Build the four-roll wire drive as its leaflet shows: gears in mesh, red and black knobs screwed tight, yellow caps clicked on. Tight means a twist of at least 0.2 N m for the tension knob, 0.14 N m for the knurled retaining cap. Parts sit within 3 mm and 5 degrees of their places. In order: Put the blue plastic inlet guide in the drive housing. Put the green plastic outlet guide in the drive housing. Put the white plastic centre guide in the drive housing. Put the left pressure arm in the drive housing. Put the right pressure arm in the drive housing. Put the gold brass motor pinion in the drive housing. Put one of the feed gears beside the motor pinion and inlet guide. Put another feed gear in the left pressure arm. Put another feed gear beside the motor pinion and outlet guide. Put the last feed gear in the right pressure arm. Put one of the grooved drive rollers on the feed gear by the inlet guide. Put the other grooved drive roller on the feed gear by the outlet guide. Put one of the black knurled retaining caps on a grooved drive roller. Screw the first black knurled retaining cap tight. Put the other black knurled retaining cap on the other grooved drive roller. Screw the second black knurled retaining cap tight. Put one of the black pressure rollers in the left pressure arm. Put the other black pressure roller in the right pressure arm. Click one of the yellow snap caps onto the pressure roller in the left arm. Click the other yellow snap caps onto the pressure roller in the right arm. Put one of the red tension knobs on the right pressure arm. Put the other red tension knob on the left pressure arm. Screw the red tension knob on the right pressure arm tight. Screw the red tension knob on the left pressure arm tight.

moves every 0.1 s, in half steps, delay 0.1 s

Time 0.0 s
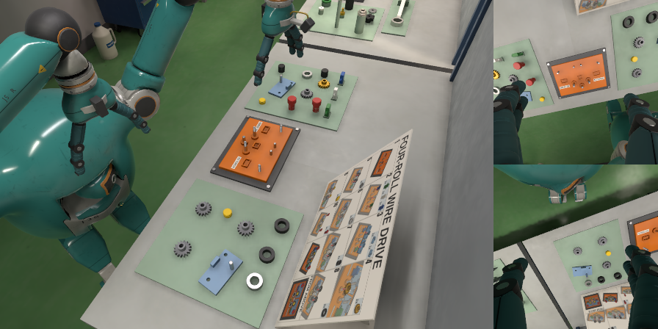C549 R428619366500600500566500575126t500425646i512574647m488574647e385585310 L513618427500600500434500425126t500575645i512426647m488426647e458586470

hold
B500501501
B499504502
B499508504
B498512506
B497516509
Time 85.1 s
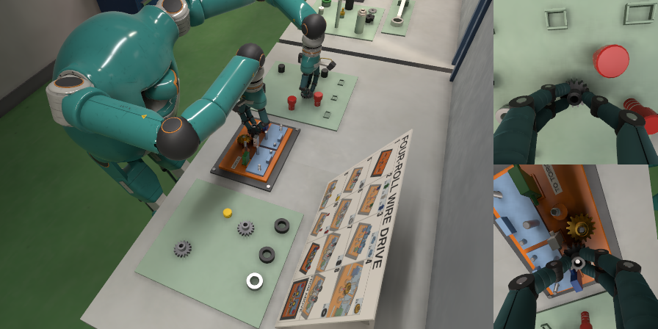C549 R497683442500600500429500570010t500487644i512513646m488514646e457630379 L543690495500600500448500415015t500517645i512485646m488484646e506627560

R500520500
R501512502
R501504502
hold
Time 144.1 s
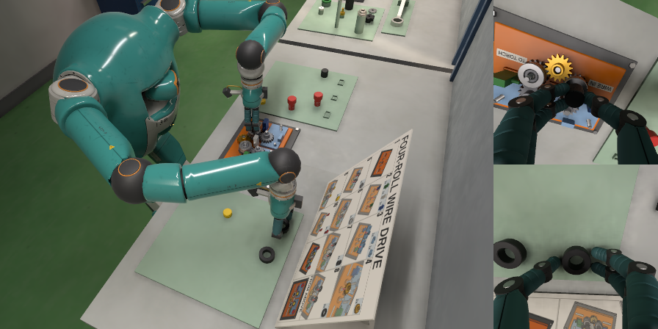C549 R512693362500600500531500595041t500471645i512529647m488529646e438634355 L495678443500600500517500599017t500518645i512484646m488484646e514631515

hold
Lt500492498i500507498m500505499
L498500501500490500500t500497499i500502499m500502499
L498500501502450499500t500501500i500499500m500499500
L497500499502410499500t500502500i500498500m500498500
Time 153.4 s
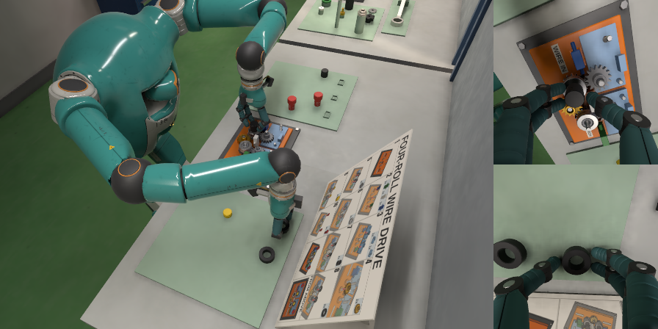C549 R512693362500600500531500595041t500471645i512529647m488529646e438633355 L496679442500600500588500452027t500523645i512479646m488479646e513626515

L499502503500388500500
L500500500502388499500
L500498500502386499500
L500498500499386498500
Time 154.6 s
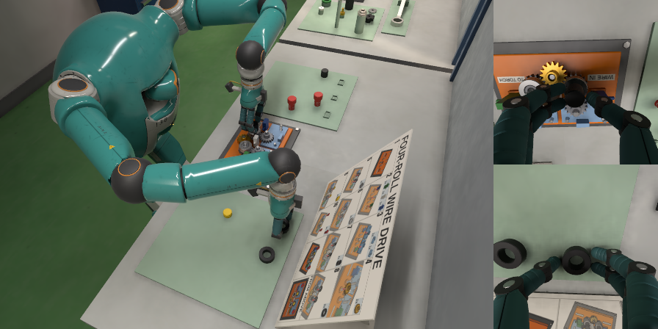C549 R512693362500600500531500595041t500471645i512528647m488529646e438633355 L495679443500600500549500587025t500522645i512479646m488479646e513624515

L502502499500550500500
L502502499501590502500t500501500i500505500m500504500e500500500
L501500497501608502500t500501500i500500499m500501500
L499500498500612500500t500496499i500503499m500502500
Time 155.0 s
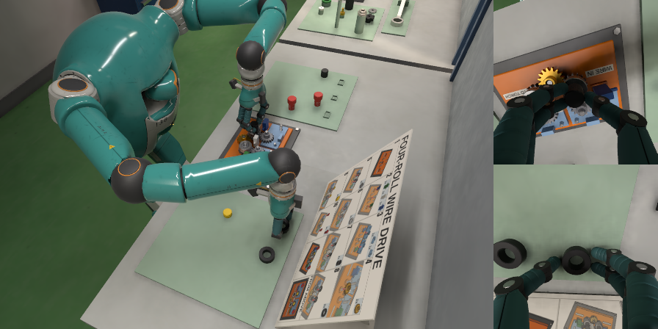C549 R512693362500600500531500595041t500471645i512529647m488529646e438633355 L496679442500600500588500547021t500520646i512482647m488483646e513624515

L500500500500614500500t500491497i500506498m500504498
L500500500500612500500t500488496i500509497m500507497
L499500498499612503500
L499500498499614503500m500508498
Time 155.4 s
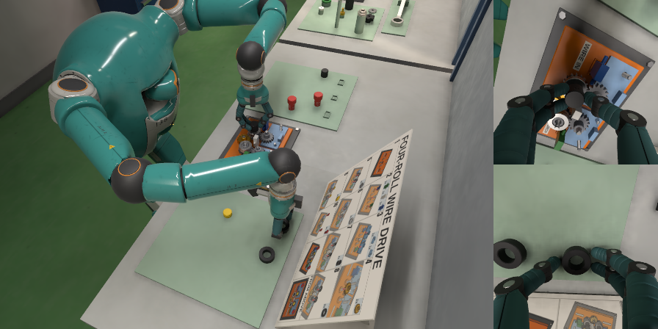C549 R512693362500600500531500595041t500471645i512528647m488529646e438633355 L496679442500600500597500475017t500518645i512484646m488484646e513626515

L499500498500614500500
L499500498500612500500
L500500500500612500500
L500500500498614501500
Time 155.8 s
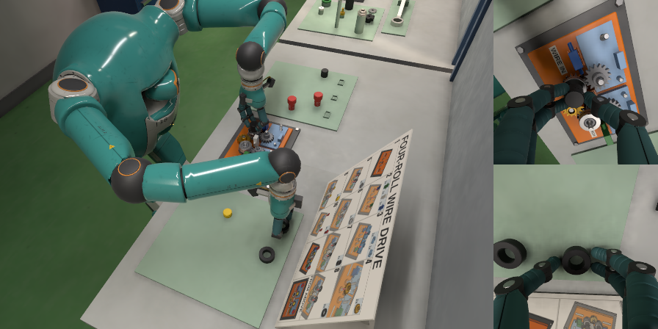C549 R512693362500600500531500595041t500471645i512529647m488529646e438633355 L495679442500600500546500411017t500517645i512484646m488484646e514628514

L500500500501614502500
L500500500501612502500e500498500
L498500501498612501500
L498500501498614501500
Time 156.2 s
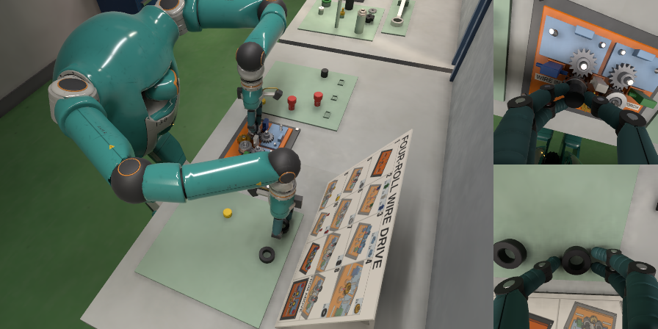C549 R512693362500600500531500595041t500471645i512529647m488529646e438633355 L495679442500600500463500407017t500518645i512484646m488484646e514628514

L500500500500612500500
L500500500500612500500
L501500502501612502500
L501500502501614502500
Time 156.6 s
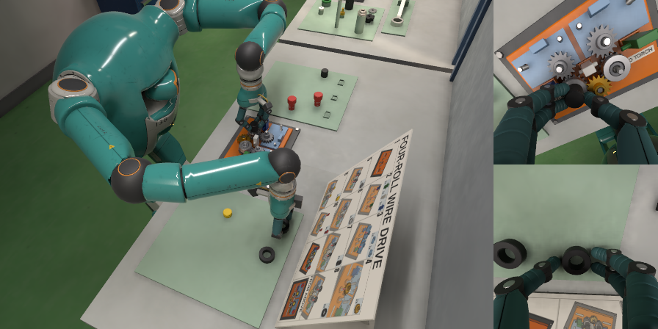C549 R512693362500600500531500595041t500471645i512529647m488529646e438633356 L495679442500600500406500466017t500518645i512484646m488484646e514629514

L501500502498614501500
L500500500498612501500
L500500500501612502500
L500500500501612502500
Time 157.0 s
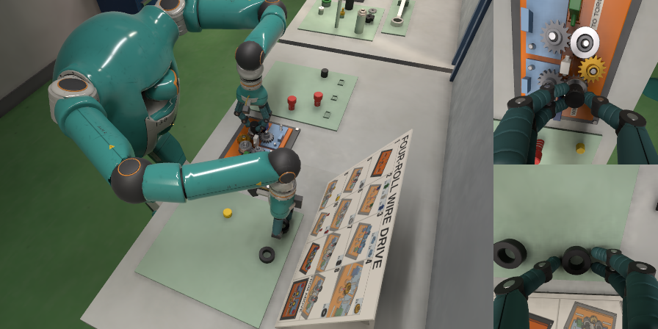C549 R512693362500600500531500595041t500471645i512529647m488529646e438633356 L495679443500600500418500557017t500518645i512484646m488484646e514630514

L500500500500612500500
L503500501498614501500
L502500499501614502500
L502500499501606502500e500496500
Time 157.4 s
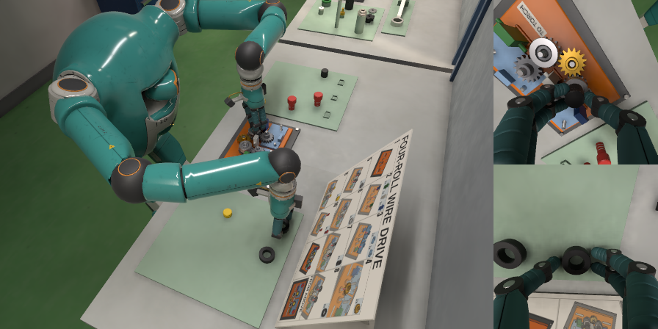C549 R512693362500600500531500595041t500471645i512529647m488529646e438633356 L495679443500600500478500598017t500518645i512484646m488484646e514631515

L500500500500566500500
L500500500500522500500
hold
hold
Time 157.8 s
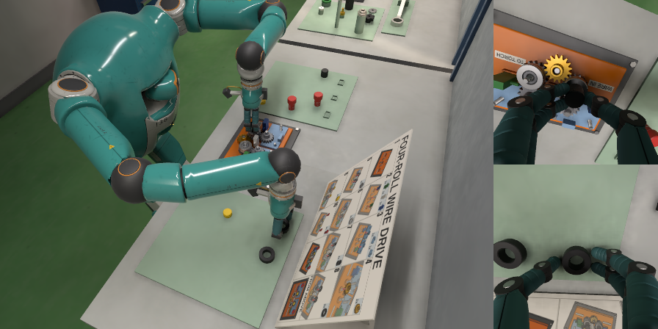C549 R512693362500600500531500595041t500471645i512529647m488529646e438633355 L495679443500600500517500598017t500518645i512484646m488484646e514631515

Lt500495498i500503499m500504498
L500500500500490500500t500499500i500501500m500501500
L500500500500448500500t500501500i500498500m500499500
L498500501500406500500t500503500i500497500m500497500
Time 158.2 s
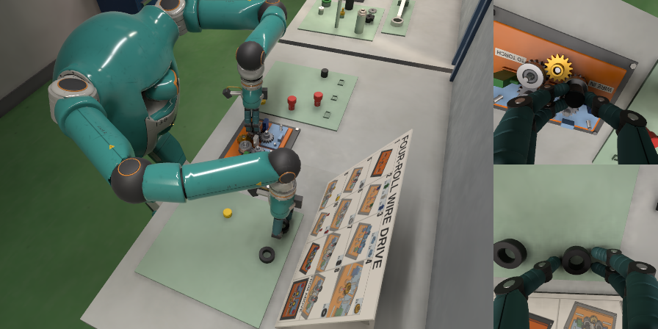C549 R512693362500600500531500595041t500471645i512529647m488529646e438633356 L495679443500600500501500600019t500519646i512483646m488483647e514631515

L498500501500388500500i500497500m500497500
L500500500501384497500t500502500
L499500498501384497500m500498500
L499500498500384500500i500499500m500498500
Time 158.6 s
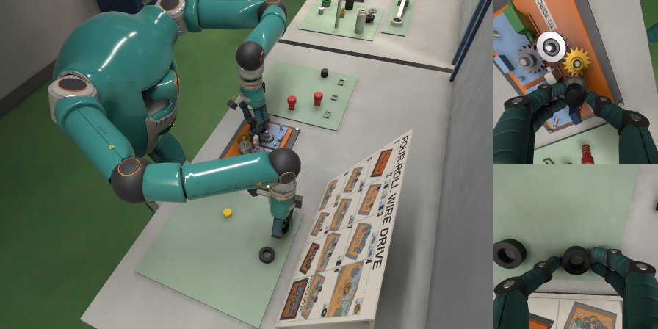C549 R512693362500600500531500595041t500471645i512529647m488529646e438633356 L495679443500600500425500566024t500522645i512480646m488480647e514630514

L499500498500384500500t500501500i500499500
L500500500499382498500i500499500
L499500498499382498500i500499500e500490500
L499500498500382500500
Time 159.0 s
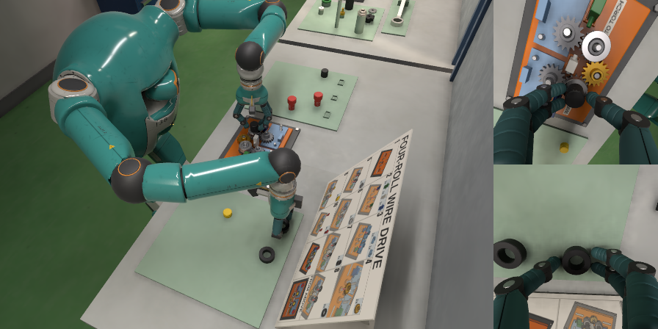C549 R512693362500600500531500595041t500471645i512528647m488529646e438633356 L495679442500600500401500484026t500522645i512479646m488479647e514630515

L502500499502382499500
L502500499502382499500
L502500499499384498500
L502500499499384498500
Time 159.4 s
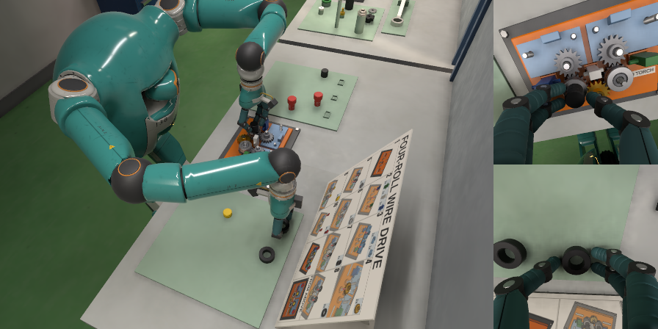C549 R512693362500600500531500595041t500471645i512529647m488529646e438633355 L495679442500600500459500409027t500523645i512479646m488479647e514629514

L502500499500382500500
L500500500500384500500
L500500500502384499500e500488500
L500500500502392499500
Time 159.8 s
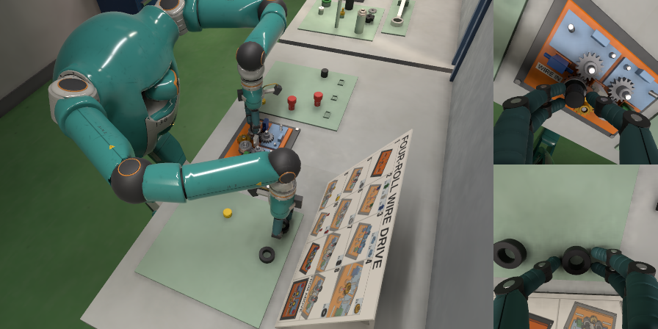C549 R512693362500600500531500595041t500471645i512529647m488529646e438634355 L495679442500600500534500406027t500523645i512479646m488479647e514627515

L502500499499432498500
L502500499500474500500
hold
hold
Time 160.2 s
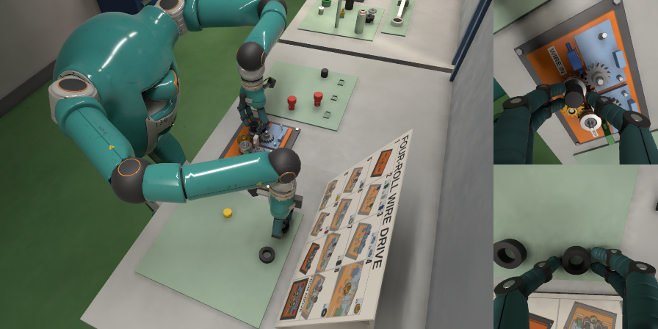C549 R512693362500600500531500595041t500471645i512529647m488529646e438634355 L496679442500600500561501421027t500523645i512479646m488479647e514627514

L500500500500504500500t500496500i500504500m500504500
Lt500495500m500505500
L500500500500504500500t500495500i500504500m500505500
L500500500500510500500t500495500i500504500m500505500
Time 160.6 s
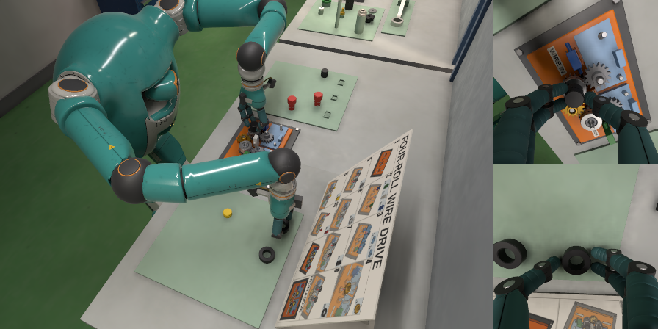C549 R512693362500600500531500595041t500471645i512529647m488529646e438634355 L496679442500600500559501419020t500519646i512482646m488482647e514627514

L500500500500540500500t500499500i500501500m500501500
L498500501500574500500t500492497i500506498m500506498
L498500501500590500500t500484493i500512496m500512495
L500500500500590500500t500478489i500516493m500516493
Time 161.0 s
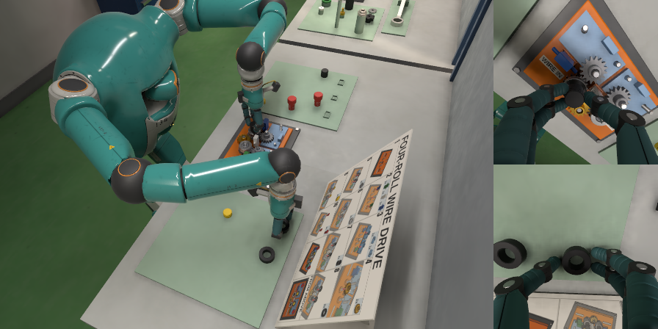C549 R512693362500600500531500595041t500471645i512529647m488529646e438634355 L495679442500600500517500401017t500517646i512483646m488484646e514628514

L500500500498590501500t500485493i500510496m500511496
L498500501499588503500t500486494m500510496
L500498500500570500500
L500500500500552500500
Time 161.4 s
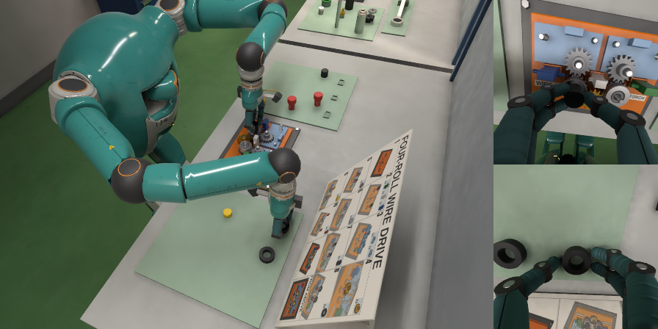C549 R512693362500600500531500595041t500471645i512529647m488529646e438634355 L495679442500600500457500410016t500517645i512484646m488484646e514629514

L500500500500544500500
L501498502500540500500
L501500502500540500500
L500500500500540500500
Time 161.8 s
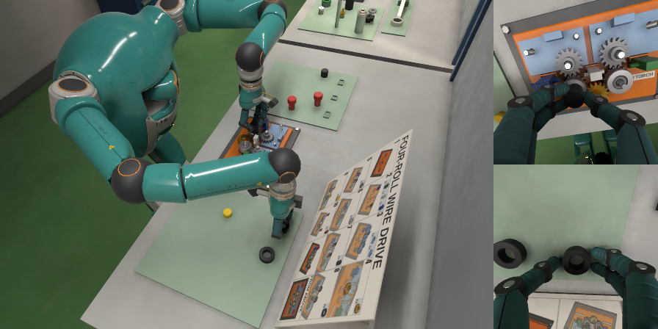C549 R512693362500600500531500595041t500471645i512529647m488529646e438634355 L495679442500600500428500431016t500517645i512484646m488484646e514629514

L500498500500540500500t500484493i500511496m500512496
L501498502499540503500t500485494i500510496m500511496
L501500502499540503500t500486494m500510496
L500500500500540500500
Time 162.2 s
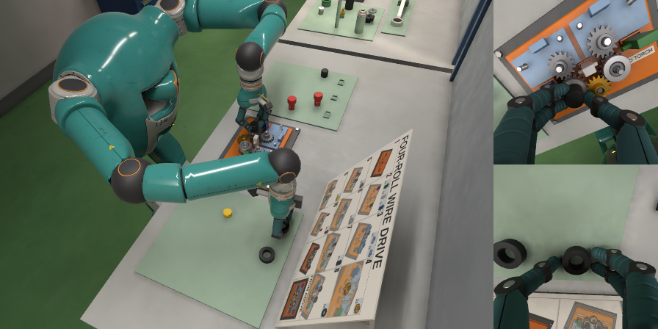C549 R512693362500600500531500595041t500471645i512529647m488529646e438634355 L495679442499600500412499452016t500517645i512484646m488484646e514630515

L500498500500540500500i500509497
L500498500500540500500
L500500500500540500500
L500500500500540500500
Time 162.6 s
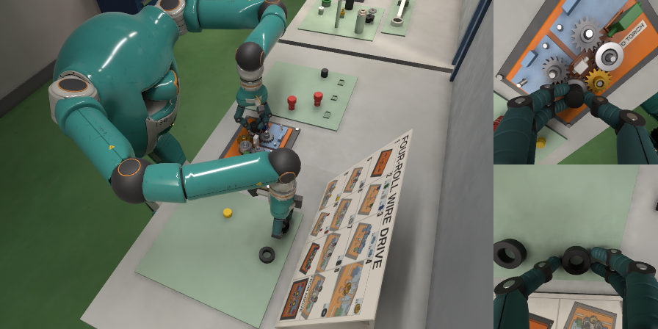C549 R512693362500600500531500595041t500471645i512529647m488529646e438634355 L495679442500600500402500481016t500517645i512484646m488484646e514630514

L501500502500540500500
L501500502500540500500
L500500500501540502500e501494502
L500498500501540502500
